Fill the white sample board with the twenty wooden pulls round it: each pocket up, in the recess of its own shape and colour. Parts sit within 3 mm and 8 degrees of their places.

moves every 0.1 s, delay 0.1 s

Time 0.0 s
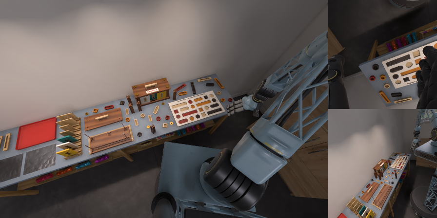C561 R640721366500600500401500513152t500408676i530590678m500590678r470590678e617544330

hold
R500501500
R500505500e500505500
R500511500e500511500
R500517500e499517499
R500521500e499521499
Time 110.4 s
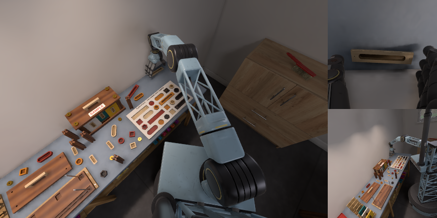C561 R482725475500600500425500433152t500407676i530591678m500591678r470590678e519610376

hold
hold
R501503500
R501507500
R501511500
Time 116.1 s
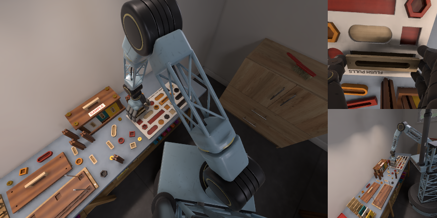C561 R456725371500600500431500428147t500414677i530579680m500585677r470579679e492552336

R500505500i500499500m500491503r500499500
hold
hold
hold
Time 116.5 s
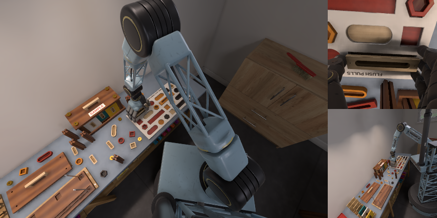C561 R456727370500600500431500428147t500414677i530579680m500585678r470578679e491553337

R500500500t500504501m500493502
Rt500501501m500498501
Rt500499500m500501500
Ri500501500r500501500
R501500500500501500500t500499500i500502500m500501500r500502500
Rm500501500
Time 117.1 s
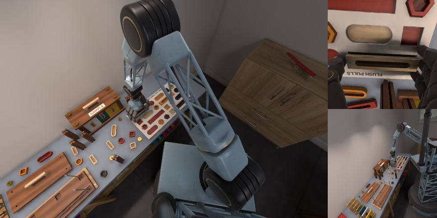C561 R456727371500600500431500428150t500413677i530578680m500586678r470578679e491553337

R500499500t500497500i500504500m500503500r500504500
R500499500t500497500i500506500r500507500
Ri500507499r500507499
Rr500505499
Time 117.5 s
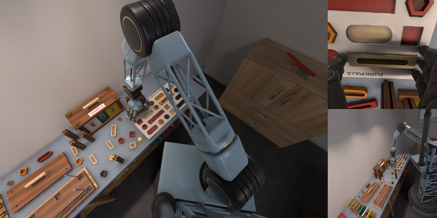C561 R456727371500600500430500428152t500410676i530583680m500589677r470583679e491553337

Rr500503499
Ri500502499
R500498499t500501499i500500499m500497500r500499499
R500490499t500504500i500496500m500493501r500495500
R499482496t500507500i500493500m500490501r500492500
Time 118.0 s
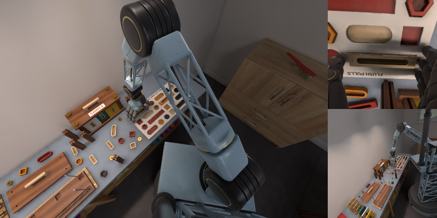C561 R456727370500600500430500428152t500410676i530588678m500588678r470587678e492553336

R497481489500503500500t500509500i500490500m500489500r500490500e499484484
R494486480500506500500t500510500i500490500m500489500r500489500
R491492476500507500500t500509499i500490499m500489499r500489499
R490494478500506500500t500507500i500490500m500490500r500489500
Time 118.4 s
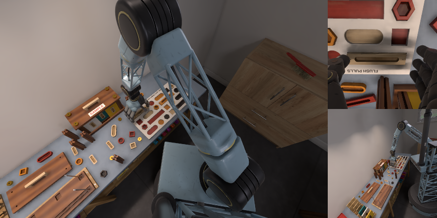C561 R455721365500600500427500432130t500420677i530576679m500574678r470575678e492548331

R490495479500507500500t500506499i500490499m500489500r500489500
R488496478500507500500t500507499i500489500m500489500r500489500
R486496477500508500500t500508499i500489500m500488500r500489500
R485497477499508500500t500509500i500488500m500488500r500489500
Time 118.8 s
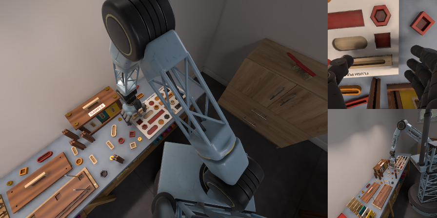C561 R450719356500600500420500439110t500428676i530563678m500561678r470561678e487545324

R483497478499508500500t500509500i500488500m500488500r500488500
R482498480500508500500t500510500i500488500m500488500r500488500
R480499481500508500500t500510500i500488500m500488500r500488500
R479500482500508500500t500510500i500488500m500488500r500488500
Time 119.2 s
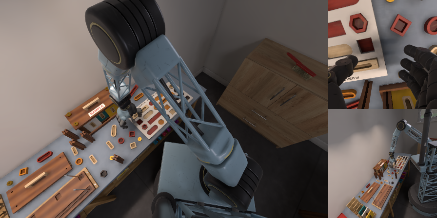C561 R443718348500600500414500449086t500438676i530550678m500547678r470548678e482544317

R479501484500508500500t500511500i500488500m500488500r500488500
R478502485500508500500t500510500i500489500m500495500r500495500
R476502486500508500500t500511500i500495500m500495500r500495500
R475503488500508500500t500511500i500496500r500497500
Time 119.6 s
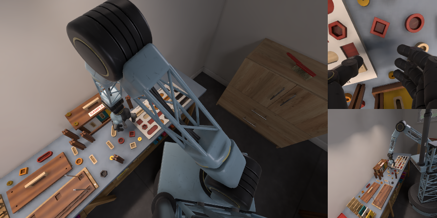C561 R435718341500600500409500459064t500449676i530536678m500536678r470537678e476545310

R475503489500507500500t500512500e483508484
R476504490500507500500t500501500m500499500r500499500e483509485
R477504492500507500500t500503500i500497500m500497500r500497500e485509487
R478503494500506500500t500502500i500499500m500499500r500499500e487509490
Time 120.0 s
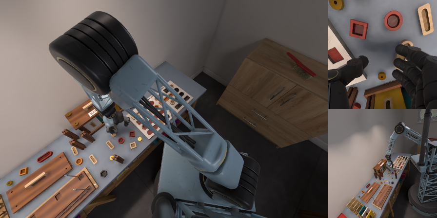C561 R425720337500600500405500469053t500458676i530534678m500534678r470534678e469548304

R480503494500505500500t500505500e488508492
R482503495500505501500t500505500i500501500m500501500e490507493
R485503497500504501500t500502500i500500499m500501500
R488503499500503500500t500504499i500498500m500498500r500498500
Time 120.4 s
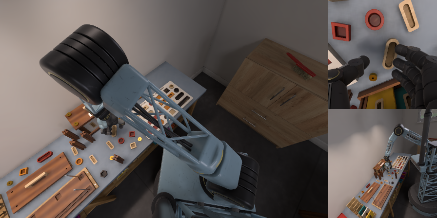C561 R417721335500600500403500476048t500462676i530533678m500533678r470533678e464552300

R490503499500502500500t500502500i500501500m500501500r500501500
R491504499500502500500
R495505499
R498505500
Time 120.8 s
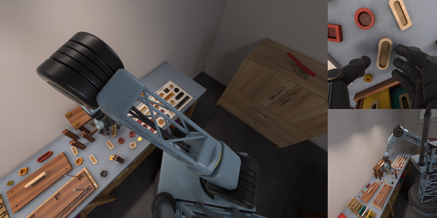C561 R413723334501600500402501479046t500464676i530533678m500533678r470533678e462554299

R500505500
R500505500
hold
hold
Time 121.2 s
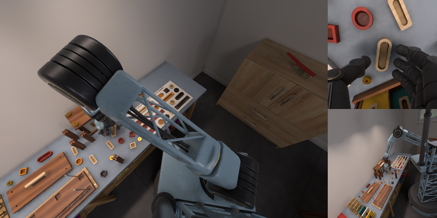C561 R412725334501600500402500479047t500464676i530534678m500534678r470534678e460556299

hold
R501504500
R500510500500500501500
R500514500
R500514500
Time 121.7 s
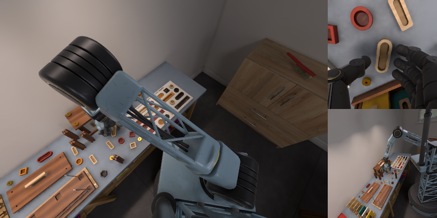C561 R412727334500600500402500479047t500464676i530534678m500534678r470534678e460557300

R500512500
R500509500
R500504500
hold
